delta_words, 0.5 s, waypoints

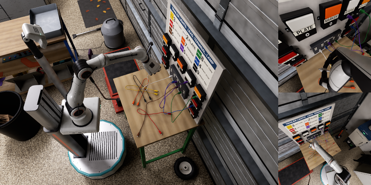R 40 1300 1066, -8 82 57, 73 44 -52, 0, tips 24 51 153, 27 78 156, 9 64 89, -14 61 79, -31 60 72. Base. Camera 1564, -5 85 53, 100 5 0

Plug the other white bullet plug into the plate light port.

R right 34 up 57 near 5 tipnear 10 cw 19 tipright 6t503520490i503480487m500500501r500500500l500500501 B500500500
